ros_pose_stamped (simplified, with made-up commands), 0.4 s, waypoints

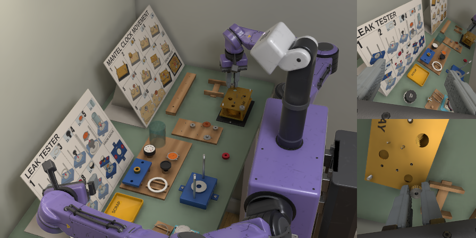R 294 -647 83, 0 0 -100, 93 38 0, 18. L 562 193 343, 19 -85 -50, -94 -31 16, 94. Base. Camera 51 1129 1461, 19 -73 -66, -97 -24 0
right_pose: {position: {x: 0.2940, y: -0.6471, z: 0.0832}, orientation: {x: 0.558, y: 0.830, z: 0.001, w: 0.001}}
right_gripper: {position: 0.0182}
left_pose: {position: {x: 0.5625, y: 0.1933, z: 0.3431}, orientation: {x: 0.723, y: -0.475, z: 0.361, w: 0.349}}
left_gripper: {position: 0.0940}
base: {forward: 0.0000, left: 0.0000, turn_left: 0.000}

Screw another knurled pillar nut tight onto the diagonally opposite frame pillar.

right_pose: {position: {x: 0.2939, y: -0.6470, z: 0.0835}, orientation: {x: 0.744, y: 0.668, z: 0.001, w: 0.002}}
right_gripper: {position: 0.0001}
left_pose: {position: {x: 0.5627, y: 0.1933, z: 0.3430}, orientation: {x: 0.723, y: -0.475, z: 0.361, w: 0.349}}
